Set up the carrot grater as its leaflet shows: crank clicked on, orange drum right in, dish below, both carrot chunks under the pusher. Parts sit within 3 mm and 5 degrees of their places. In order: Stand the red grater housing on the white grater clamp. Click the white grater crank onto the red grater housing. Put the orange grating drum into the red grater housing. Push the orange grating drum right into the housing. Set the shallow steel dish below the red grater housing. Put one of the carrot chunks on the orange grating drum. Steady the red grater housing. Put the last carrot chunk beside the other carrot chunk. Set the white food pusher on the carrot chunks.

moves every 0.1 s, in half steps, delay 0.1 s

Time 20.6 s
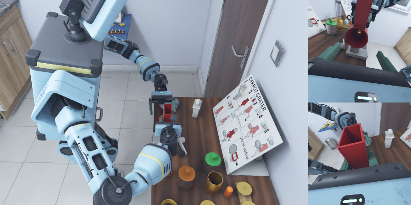C545 R519705431501530595600501498039e472669319 L514720448504516401400500495110e463693560

hold
hold
hold
hold
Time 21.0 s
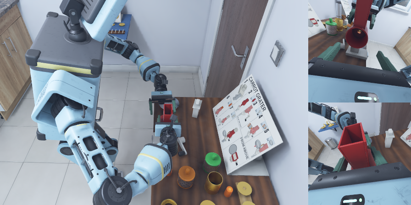C545 R518705431501530595600501498066e472669319 L514720448504515401400500495110e463693560

hold
R502494482 L500498504506500504500
R500484451502500499500 L501494513515500511500
R499472427500498496500 L502490521524500516500
R497464422497496488500 L501488525527500519500
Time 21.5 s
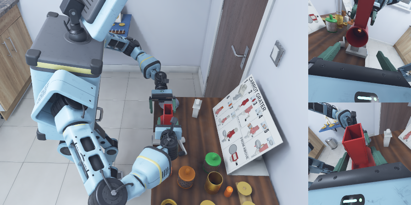C545 R518702422501529596600500499066e467666315 L514719450503526403400493495110e467684563

R498458441496492478500 L500486528530500522500
R500458472493488471500 L498486529531500524500
R500460494489486468496 L501486530530498522495
R500460500489488468500 L502488532532498522500
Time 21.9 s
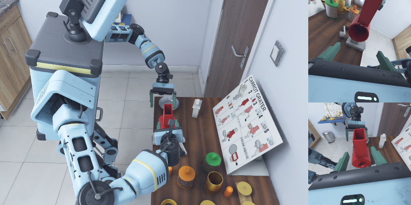C545 R518693414500534594598480507066e462659311 L514716457498547412403478491109e475665567

R502462499491486467491 L499486530532498522484
R504464500491484467500 L499486530532498522500
R511466500491484467500 L499486530532496522489
R518470502492484469500 L501484530532496520500e521424483
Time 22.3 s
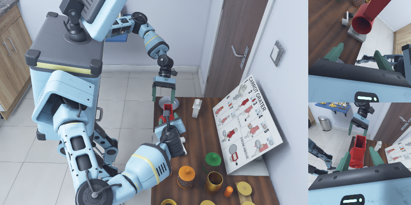C545 R519685414500541591588457520057e463656311 L514713464491567426408467482082e480649566

R522474502492482469500 L499486530533496519488e520430479
R527476502490482470500 L499486530533494519500e517438478
R529478502490482470500e529494514 L500486532535492518489
R530478501492482469500 L503484533534492515500
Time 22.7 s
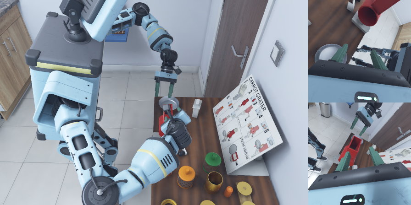C545 R524680414498547588575442532057e467656313 L514710470484580442413461470063e483638563

R531478503492482469500 L502482532535490512488
R531482503490482470500 L500486532537490511500
R536480503490482470500 L501482534536490509489
R538482502492482469500 L501482534536488509500
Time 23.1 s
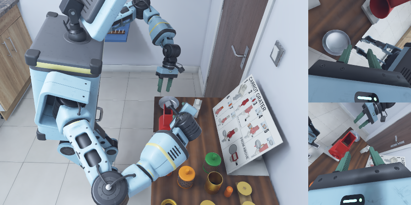C545 R532676415498554584551428547057e476656318 L515706479480592466420465451036e486623556

R536482503492482469500 L501482534535488507500
R536482503490482470500 L501484534535490507500
R538482502491480471500 L501482534535488507500
R538484502491478471500 L501482534537488507500
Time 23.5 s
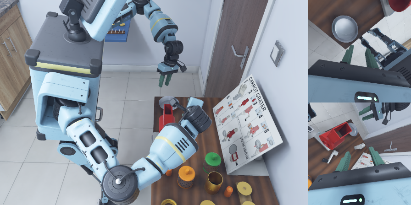C545 R540672415499560580526423558057e482655323 L515702486477597490427476436036e487614548

R538484502491478471500 L501480534537488507497e508480467
R538482502491478471500 L501480534535488506497e508486471
R531484503493480477500 L501484530530490505497e507488474
R522490502493486483500 L500488522525492503500e507496480
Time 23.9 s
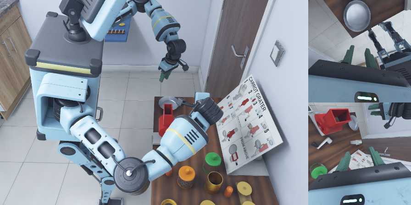C545 R547668416498565576500424565057e489654329 L515698494473595513434491426033e488610542

R515492500496492489500 L501490513515496500500
hold
hold
L500500500500500500500
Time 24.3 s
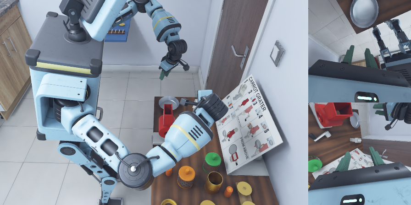C545 R549667416498566575494425566057e491653330 L515697495472594519435496424033e489610541

hold
B501499497
B505498487
L502500499 B510497472
B515495457
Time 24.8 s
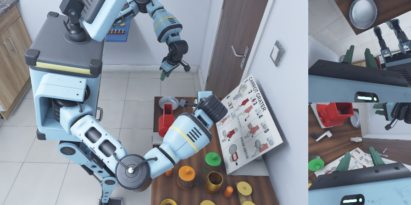C545 R549667410502566575496425566057e488653327 L519696491474594520432496427033e495610537

B519493446
B523491437
B525490431
B526490428
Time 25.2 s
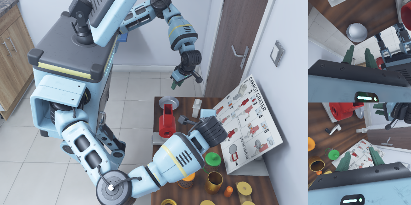C545 R550667383515566573509425566057e474653313 L535697468477594524420496440033e519610518

B525490429
B524491432
B522492439
B518493449
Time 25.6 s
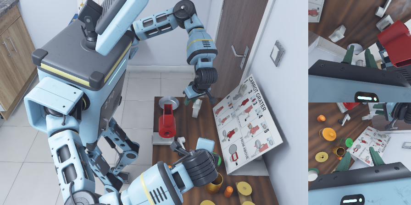C545 R546667357529566569521425563057e460653303 L547697443482594528410496456033e538610498

B514495461
B509497474
B504499488
hold
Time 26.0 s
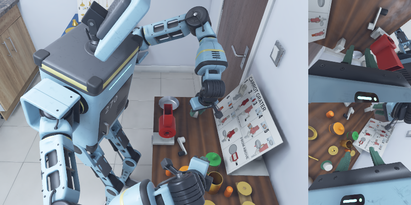C545 R541667342536566566527425560057e448653296 L551697427485594530406496466033e550610480

hold
hold
hold
hold
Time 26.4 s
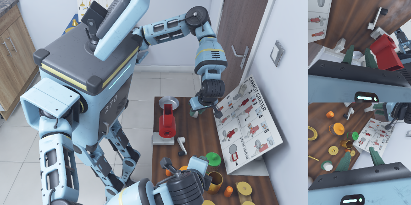C545 R541667342536566566527425561057e448653297 L551697428485594530406496466033e550610480

hold
hold
L490518474
L480536445
L473548427
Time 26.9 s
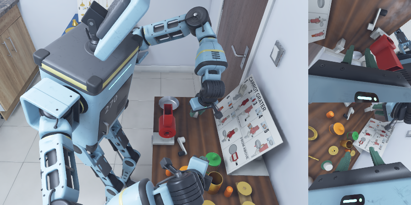C545 R541667342536566566527425561057e448653296 L549699424485594530406496466033e550613474

L472552419
L471558421
L471560432
L477556459
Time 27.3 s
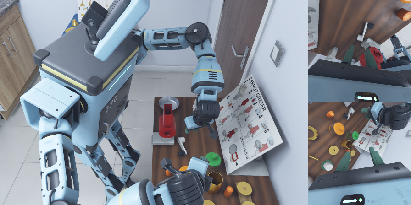C545 R541667342536566566527425561057e448653296 L543711408485594530406496466033e548623457

L487548488
L496528501
L499510503
hold
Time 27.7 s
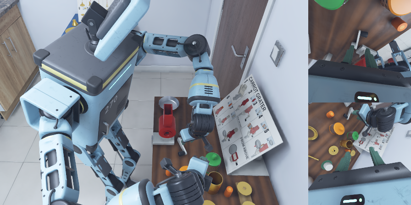C545 R541667342536566566527425561057e448653296 L541719404485594530406496466033e548627455

hold
hold
hold
L500526511500498500500e501508497
L501552519e504524500
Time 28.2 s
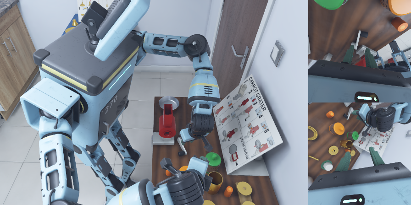C545 R541667342536566566527425561057e448653296 L541719405485594530406496466033e548627455

L498562522500498500500e513548510
L499560520500498500500e512552514
L495558519e507544508
L493552516e506540509
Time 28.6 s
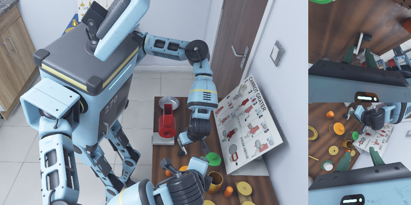C545 R541667342536566566527425561057e448653296 L540731409485594530407496465033e550636456

L493546514e507544512
L494538513e504536509
L497522508
hold
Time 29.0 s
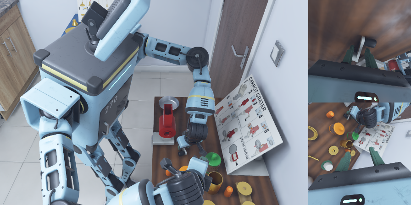C545 R541667342536566566527425561057e448653296 L539742412485594530407496464033e551644458

hold
L500500500500500500467
hold
hold
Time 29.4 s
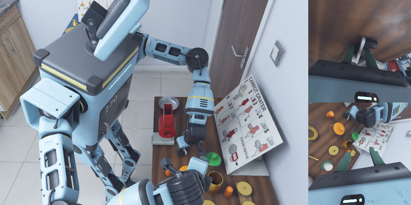C545 R541667342536566566527425561057e448653296 L539743412485594530407496465022e551645459

hold
hold
hold
R500498506 L500494500
R504484533 L501464497500498500500
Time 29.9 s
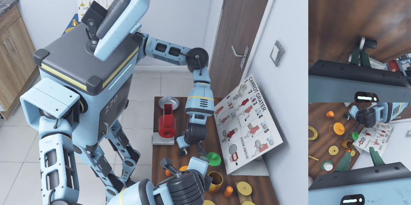C545 R541667342536566566527425561057e448653297 L539742413485594530407496465007e551644459

R508466564 L504430494498494501500
R511454586 L514414488491484504500
R513452596 L521414483485476506500
R514450600 L526422479483470507500
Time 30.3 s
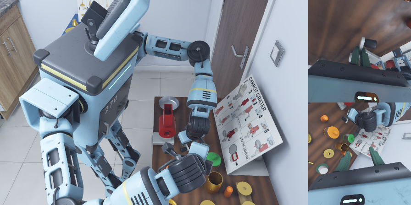C545 R543661354536566566527425561057e453651298 L540730411483595526409494459007e552637463

R514452595 L529430476484468509500
R510460580e545472521 L528434474483468511500
R506470558 L528434474483468511500
R503484529 L526434474483468511500
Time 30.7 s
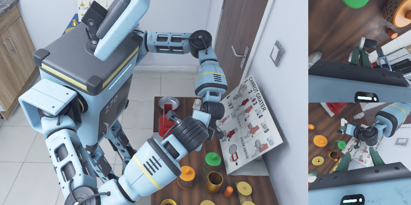C545 R546650376535567565527426561057e466645304 L547712405471596506423481439007e555630474

R501492508501498497500 L528432474484468513500e500480528
L528432474486468514500e501484523
L528432474487468516500e502490521
R500504500 L526436474486470519500e503496518
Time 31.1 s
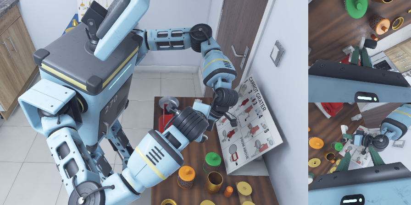C545 R546649378536566566526425561057e466645304 L553698399463592487443467425007e555627479

L526430474486470519500
L523432476488472520500
L520432475487472522500
L517430472487472522500
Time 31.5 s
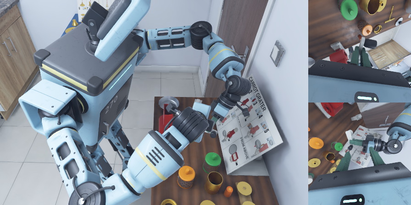C545 R546649378536566566526425561057e466645304 L557685394456585472464454419007e555626482

L515430473487472522500
L508430471487472522500
L502434471489474522500
L497444475490478519500
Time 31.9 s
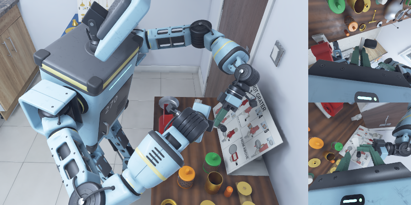C545 R546649378536566566526425561057e466645304 L560670388451574454490443419007e555625484

L496458480493484516500
L498478490
L499492496
hold
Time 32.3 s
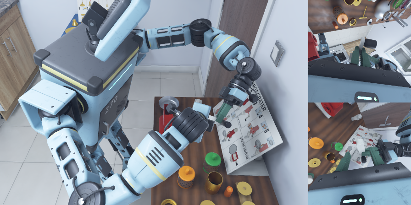C545 R546649378536566566526425561057e466645304 L560660384449566445506439421007e555624484

hold
hold
R509512518499502503500
R516524535
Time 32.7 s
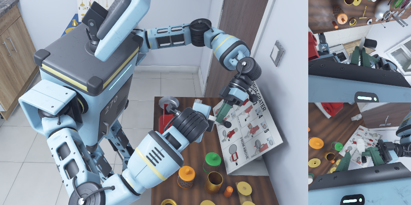C545 R546650379535567566527425561057e468645305 L560660384449566445506439421007e555624484

R518530540499502503500
R516532535
R514528529
R511522522
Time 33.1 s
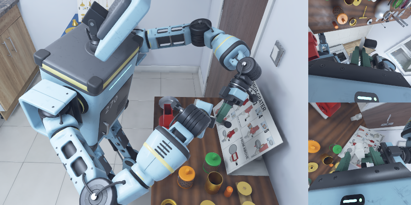C545 R550657387535567565529426561057e472647308 L560660384449566445506439421007e555624484

R507512512
hold
hold
R500500500500500500460
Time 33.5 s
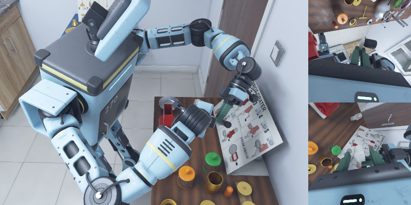C545 R551658389535567565529426561057e473648309 L560660384449566445506439421007e555624484

R500500500500500500460
R500500500500500500460
R500500500500500500466
hold
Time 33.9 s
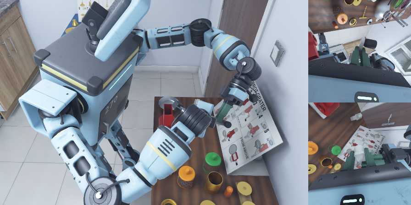C545 R551658388535567565529426561029e473648309 L560660384449566445506439421007e555624484

hold
hold
hold
L500500500500500500527
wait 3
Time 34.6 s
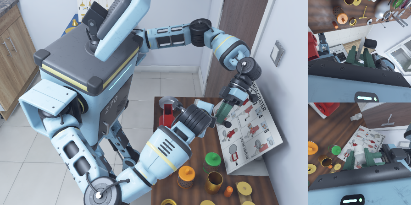C545 R551658389535567565529426561029e474648309 L560660384449566445506439421034e555624484

hold
hold
L509488512
L526466528
L539452543494502496500
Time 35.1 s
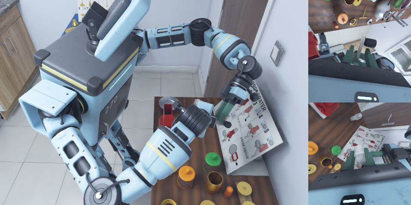C545 R551658388535567565529426561029e474648309 L561658385449566445506439421034e555624485

L539452549486508491500
R494510502504502505500 L533464545480514487500e499498535
R483526507510506515500 L520482533476518484500e500506532
R476540510515510522500 L511494523474518483500e502516532
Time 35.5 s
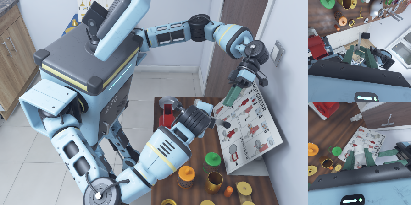C545 R549661389533567567534426558029e473649309 L569649396450563440493428431034e555623493

R471546514519514525500 L507500519474516483500
R468550517520514529500 L507500517473516481504
R467552515519514531500 L507502517474516478500
R469550514518514529500 L505502517474514478507
